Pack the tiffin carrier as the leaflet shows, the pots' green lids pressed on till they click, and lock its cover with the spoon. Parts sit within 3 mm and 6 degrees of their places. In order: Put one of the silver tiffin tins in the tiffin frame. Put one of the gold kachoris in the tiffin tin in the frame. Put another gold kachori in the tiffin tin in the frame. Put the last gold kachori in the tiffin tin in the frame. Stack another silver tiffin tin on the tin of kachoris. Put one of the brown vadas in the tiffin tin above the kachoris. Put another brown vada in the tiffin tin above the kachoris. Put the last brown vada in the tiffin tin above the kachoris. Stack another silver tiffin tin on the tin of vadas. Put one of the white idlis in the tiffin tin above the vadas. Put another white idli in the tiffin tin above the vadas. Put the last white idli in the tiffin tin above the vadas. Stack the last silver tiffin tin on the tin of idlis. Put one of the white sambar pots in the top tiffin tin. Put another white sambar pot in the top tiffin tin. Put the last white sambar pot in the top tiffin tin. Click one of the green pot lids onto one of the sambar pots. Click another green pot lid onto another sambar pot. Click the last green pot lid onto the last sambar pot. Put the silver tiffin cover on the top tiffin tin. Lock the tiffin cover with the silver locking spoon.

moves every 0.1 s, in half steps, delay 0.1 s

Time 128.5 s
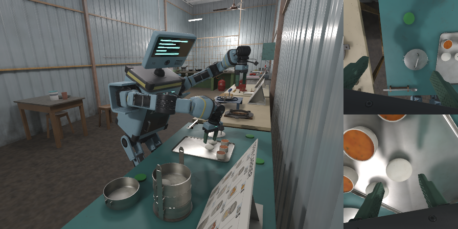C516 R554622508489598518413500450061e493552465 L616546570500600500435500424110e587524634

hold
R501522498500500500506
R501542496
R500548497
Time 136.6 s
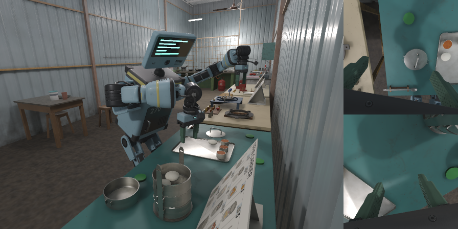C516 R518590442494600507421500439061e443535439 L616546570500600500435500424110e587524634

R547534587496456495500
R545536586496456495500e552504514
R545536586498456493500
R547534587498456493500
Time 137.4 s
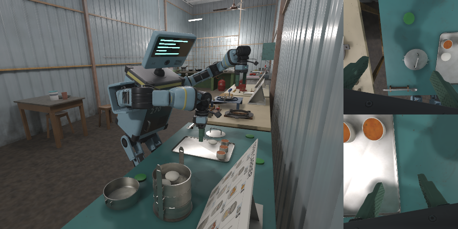C516 R539605480501600499476500403061e468540447 L616546570500600500435500424110e587524634

R547536587500456493500
R549532589500456493500
R547536590500456493500e561522548
R549534589502456491500e557522550
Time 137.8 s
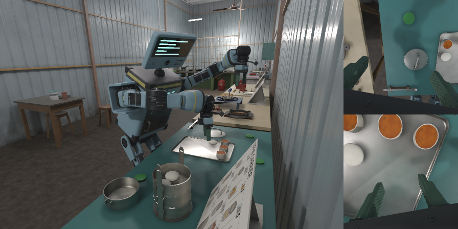C516 R550613500506600501509500400061e482545455 L616546570500600500435500424110e587525634

R547534587502458491500e553526552
R546534589503458492500e551530555
R541528576502464494500e540524550
R529520554502474497500e528518539
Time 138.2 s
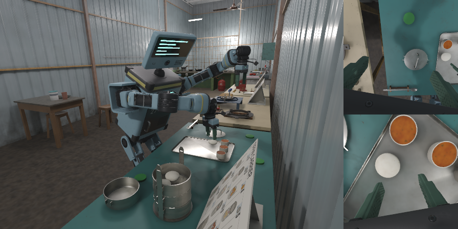C516 R560620520511599505541500409061e494551467 L616546570500600500435500424110e587525634

R516512532502484497500
R505506514
hold
hold
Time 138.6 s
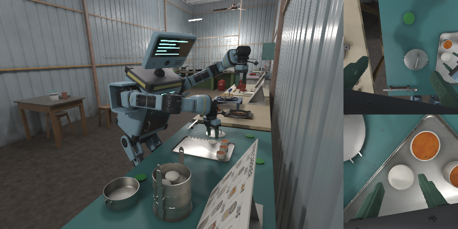C516 R563623525512599507549500413061e499554473 L616546570500600500435500424110e587525634

hold
R501522498500500500506
R501544498
R500548500
R502538501
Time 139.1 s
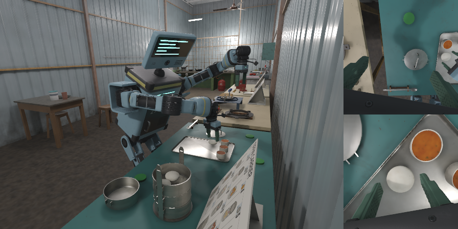C516 R563627525512599507549500413067e499556473 L616546570500600500435500424110e587525634

R502522501
hold
hold
R498500499498500499483
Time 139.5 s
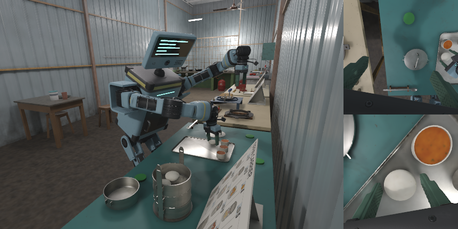C516 R564633525512599507549500413067e499560474 L616546570500600500435500424110e587525634

hold
R500500500500500500500
hold
R500496500
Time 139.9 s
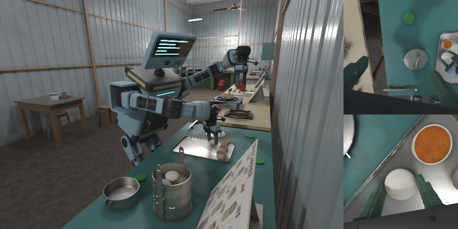C516 R563633525512599506549499413052e499560474 L616546570500600500435500424110e587525634

R498476499500502500500
R498452493500506500500e496466492
R489436472500510500500e485454476
R477430450500514500500
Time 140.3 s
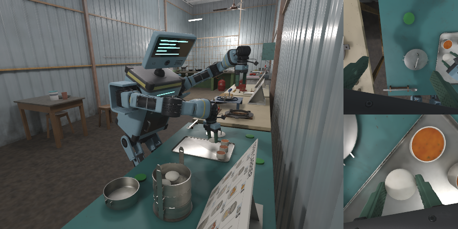C516 R563627525512599506548499412052e499556473 L616546570500600500435500424110e587524634

R470436430500518500500
R464446418500520500500
R461456411502520501500
R461462408502520501500e436472445
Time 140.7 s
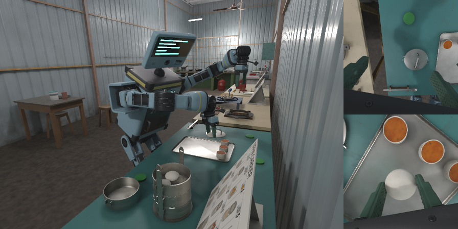C516 R557613510514599504536499407052e489548461 L616546570500600500435500424110e587524634

R461464408499520502500
R461464408499520502500
R461464408500520500500
R459464407500520500500e430482463
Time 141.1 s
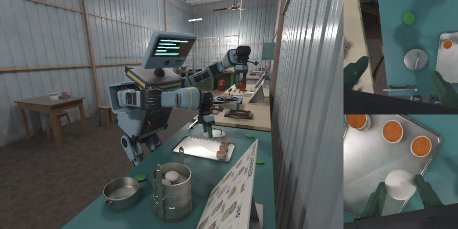C516 R548605490514599503521500402052e475543450 L616546570500600500435500424110e587524634

R459466407500520500500e433478470
R461464408500520500500
R461464408500522500500
R461464408499522502500
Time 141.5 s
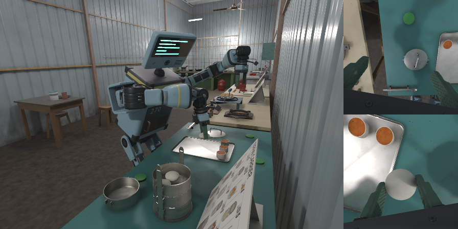C516 R539597470515599501506500400052e459539443 L616546570500600500435500424110e587524634

R462464407499520502500
R462464407500520500500
R461464408500520500500e450490490
R461464408500520500500e458486496
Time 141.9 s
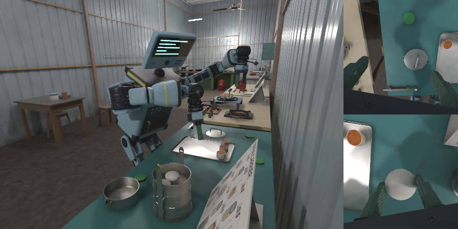C516 R531589449514599498490500401052e446538439 L616546570500600500435500424110e587524634

R461464408500520500500e465488496
R461464408500520500500e467492498
R462460407498520499500
R459466407499522502500
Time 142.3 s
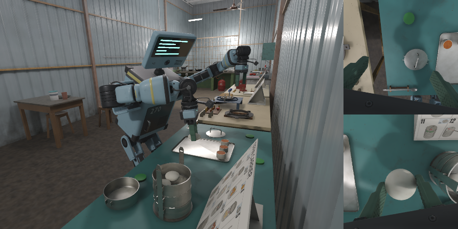C516 R522581429514599497475500403052e438535438 L616546570500600500435500424110e587524634

R462464407499522502500
R462466407498520499500
R462476407498520499500e499490502
R461492408500520500500e503494502
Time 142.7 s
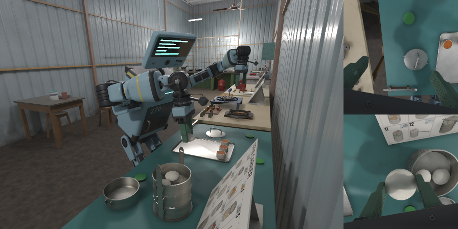C516 R513574408513599494460500409052e435535438 L616546570500600500435500424110e587524634

R467518423500516500500
R476548442497514500500
R486576462497508500500
R494590478500504500500
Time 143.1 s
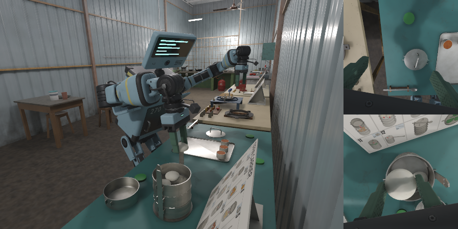C516 R505577392512599493448500415052e435536438 L616546570500600500435500424110e587525634

R497576490
R500552497e494514498
R502526501
hold
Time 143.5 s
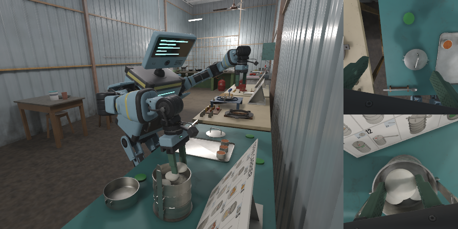C516 R504594389512599492447500415052e434543437 L616546570500600500435500424110e587524634

hold
hold
R500520500
R500540500500502500500
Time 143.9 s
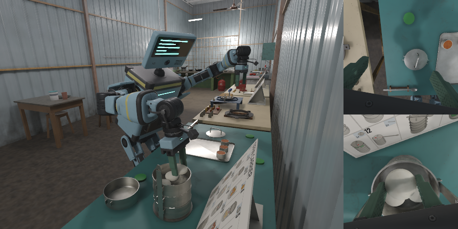C516 R504595389512599492447500415052e434543437 L616546570500600500435500424110e587524634

R500554497
R500554497
R500546500
R502532501
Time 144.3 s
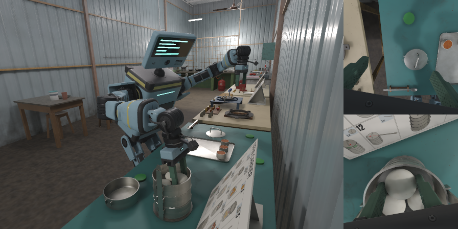C516 R504605388512599492446500416052e434547436 L616546570500600500435500424110e587524634

R500518500
hold
hold
hold
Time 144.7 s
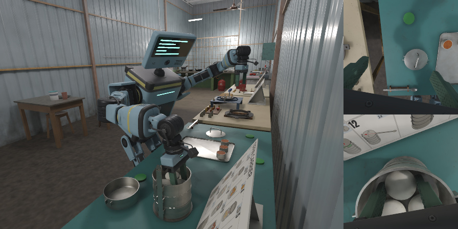C516 R504610389512599492446500416052e434549436 L616546570500600500435500424110e587524634

R500500500500500500509
hold
hold
hold
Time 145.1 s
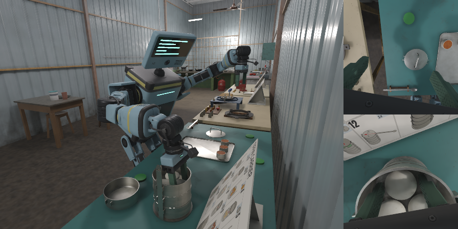C516 R504610388512599492446500416061e434549436 L616546570500600500435500424110e587524634

R500486500
R500464500
R499446502
R496442502500502500500e496472502
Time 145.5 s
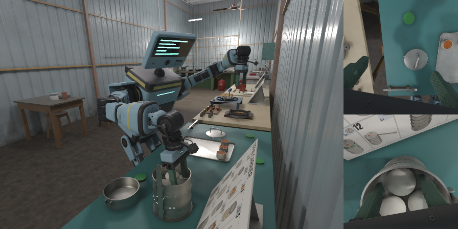C516 R504604389512599492446500416061e434548436 L616546570500600500435500424110e587524634

R484450508502512501500e483472502
R466458519503528502500
R451466529502542504500
R446470532502546504500
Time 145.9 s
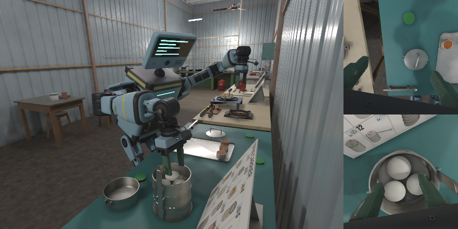C516 R499594391510599491434500425061e430543437 L616546570500600500435500424110e587525634

R445478534505548504500
R446480532506548502500
R446482532506548502500
R446484532506548502500
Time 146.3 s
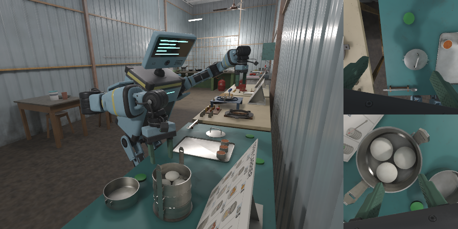C516 R487589399505600491412500453061e417541438 L616546570500600500435500424110e587525634

R447490531506548502500e454498511
R450500530506548502500
R456512529506548502500
R459524524506548502500
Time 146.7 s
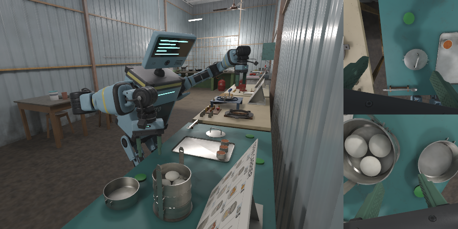C516 R476587405501600494401500488061e407542440 L616546570500600500435500424110e587525634

R464544521506548499500
R472568517506546499500
R483586512506542499500
R494596505504536498500
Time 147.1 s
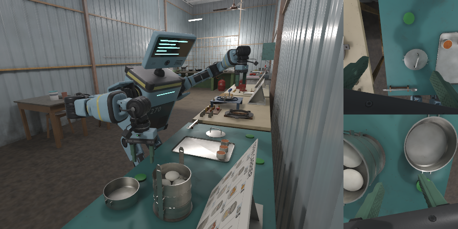C516 R469599410500600498403500524061e399546442 L616546570500600500435500424110e587525634

R499588502503528500500e501514498
R500566500503520500500e504506498
R500538500501512498500
R500516500
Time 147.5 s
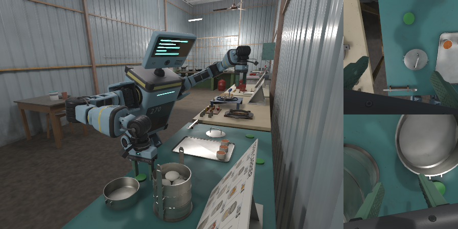C516 R468616410500600500409500542061e399550442 L616546570500600500435500424110e587524634

hold
hold
R489500482500498500467
R479502462
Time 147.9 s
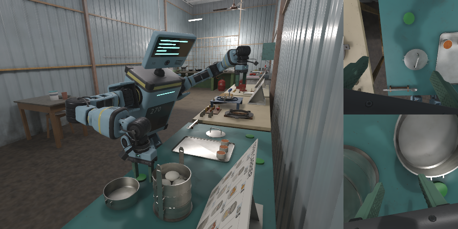C516 R468617410500600500410500543059e399550442 L616546570500600500435500424110e587524634

R473510450500498500500
R473518450
R481532466
R492544484
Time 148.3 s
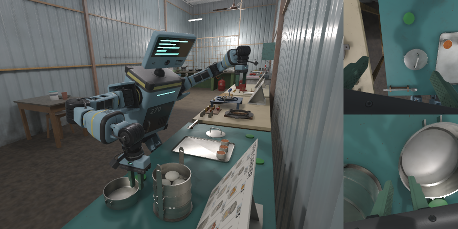C516 R462620400500600500409500542028e399551442 L616546570500600500435500424110e587524634

R499546494
R501540498
R500522500
hold
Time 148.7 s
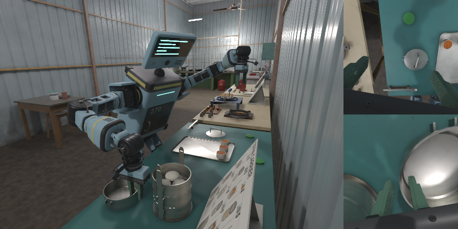C516 R462629398500600500409500542028e401553441 L616546570500600500435500424110e587524634

R499500502
hold
R500500500500500500472
hold
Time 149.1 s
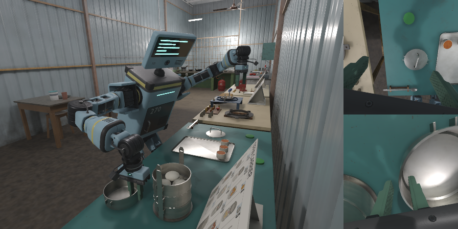C516 R462629399500600499409500542025e401554441 L616546570500600500435500424110e587524634

hold
hold
R500496500
R500476500500496500500
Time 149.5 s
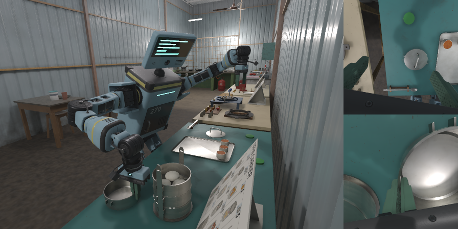C516 R462629399500600500409500542004e401554441 L616546570500600500435500424110e587524634

R501450498500492500500
R505422494500482500500e501476498
R508404489500468500500
R513400482500458500500
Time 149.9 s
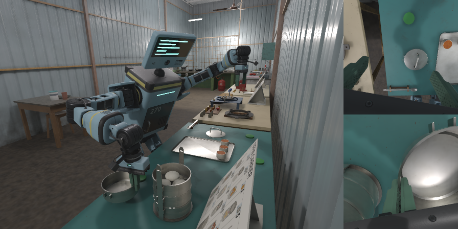C516 R463616397501600499405501532003e400551441 L616546570500600500435500424110e587524634

R514408481500454503500
R514414481500454503500
R514418481500454500500
R516420479500452500500
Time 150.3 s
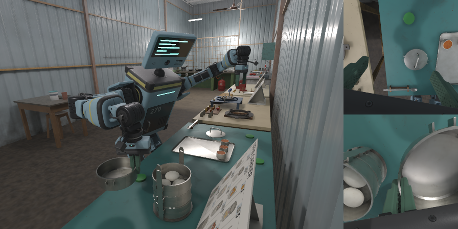C516 R466596393500600500400500498003e404546440 L616546570500600500435500424110e587524634

R516422479499452502500e535466496
R517424480499452502500
R516424479499452502500
R516424479499454502500
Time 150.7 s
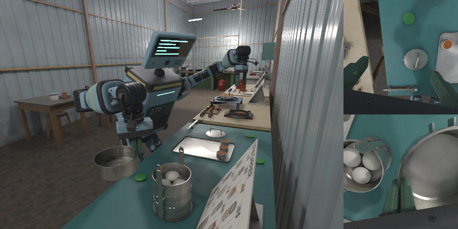C516 R469579389500600500408500462003e411540439 L616546570500600500435500424110e587524634

R514424481500456500500
R512438484500462500500
R508454489497472500500
R505476494497484500500
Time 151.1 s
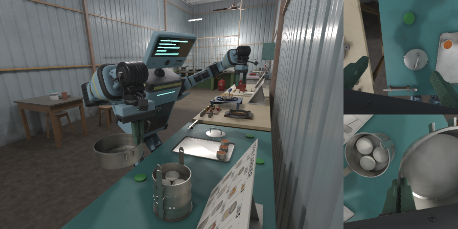C516 R472565385500600501424501435003e421533439 L616546570500600500435500424110e587524634

hold
hold
R500500500
R502498501499498502500
R504496508499482502500
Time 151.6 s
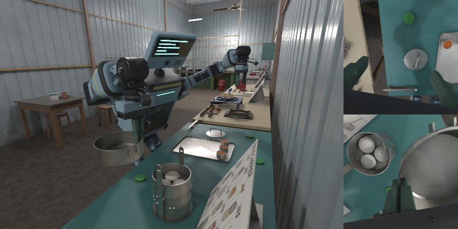C516 R472563385500600500427500432003e423532439 L616546570500600500435500424110e587524634

R508494513499466502500e495492504
R508492516500458500500
R508490519502454501500
R508492519502454501500
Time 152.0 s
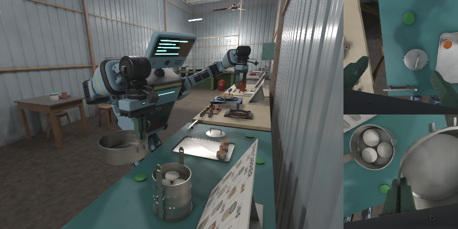C516 R474562387500600500443500418003e422531439 L616546570500600500435500424110e587524634

R511492518499454502500
R510492517499452502500
R508492519500452500500
R510492520500454500500
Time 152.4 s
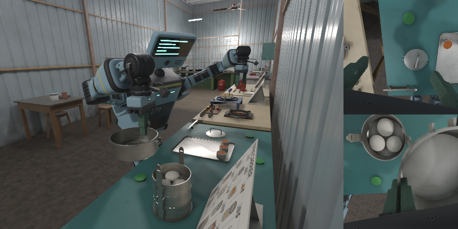C516 R476560391499600500476500403003e422531439 L616546570500600500435500424110e587524634

R510492517500454500500e499494502
R510492517500454500500e498490503
R511492518500454500500
R511492518498454499500
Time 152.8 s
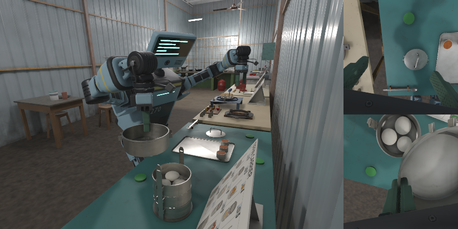C516 R478559395499600501512501401003e421530439 L616546570500600500435500424110e587524634

R510496517498454499500
R508502516500454500500
R508506516500454500500
R508516516500454500500
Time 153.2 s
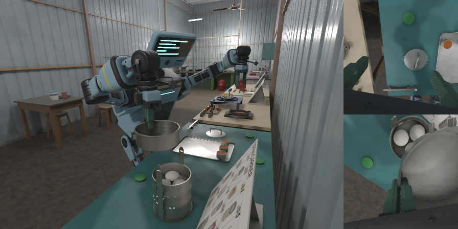C516 R480558399500600500546500411003e421530439 L616546570500600500435500424110e587524634

R506530515500454500500
R506548512498456499500e481516498
R505562506498458499500
R502560504500470500500
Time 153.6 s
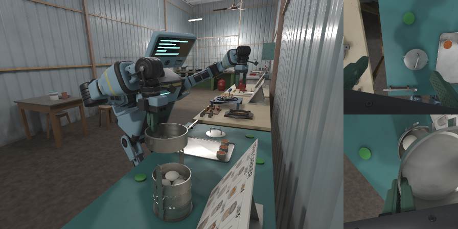C516 R482565402500600500574500433003e419533439 L616546570500600500435500424110e587524634

R502550501500484500500
R502534501
R500524500500498500500
R500512500
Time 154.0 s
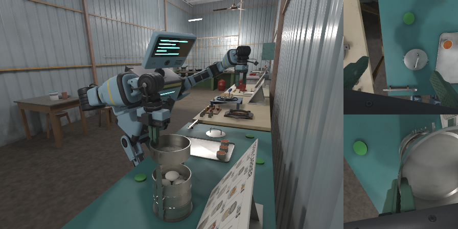C516 R482576402499600500584501445003e417538438 L616546570500600500435500424110e587524634

hold
hold
R500516500500500497500
R500536500
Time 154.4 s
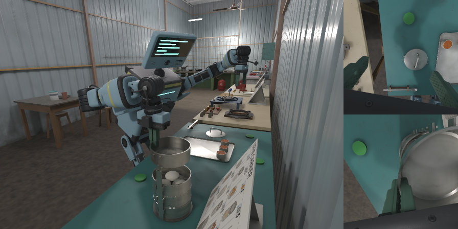C516 R482578402499600500584501445003e416539438 L616546570500600500435500424110e587524634

R500546500
R500546500
R500544500
R499542502e493510500
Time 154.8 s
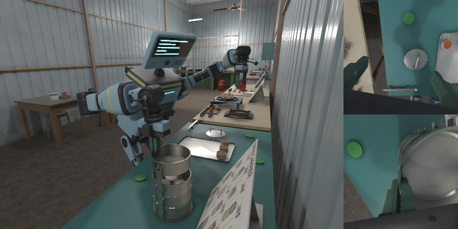C516 R483587402500600500584500446003e415542438 L616546570500600500435500424110e587524634

R499532502e494506501
R500522500e497504500
R500512500
R499504502
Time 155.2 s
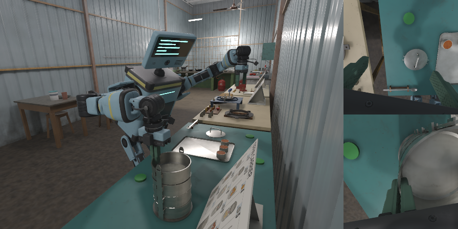C516 R483594402500600500584500446003e414544438 L616546570500600500435500424110e587524634

hold
R499502502501500498500
hold
R498502499501500498509
R497502498
